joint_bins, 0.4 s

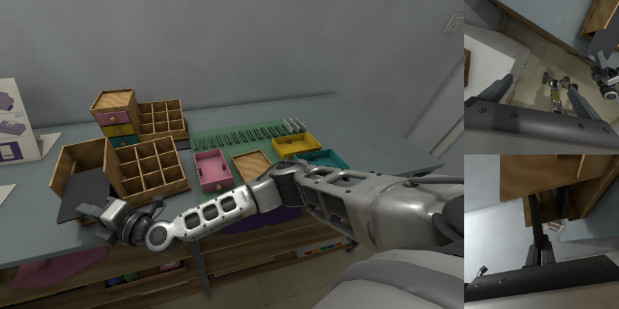R joints 52 16 -94 92 128 40 19, 489 129 961, 74 68 0, 0 0 -100, 5. L joints 104 67 -78 102 101 -113 38, 401 340 1158, 0 0 -100, 0 -100 0, 110. Torso joints 461. Base. Head -30 41. Camera 113 -42 1342, 65 -37 -66, -49 -87 0

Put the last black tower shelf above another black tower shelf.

138 121 134 92 112 104 159 0 128 128 128 128 128 128 128 255 128 128 128 128 128 128
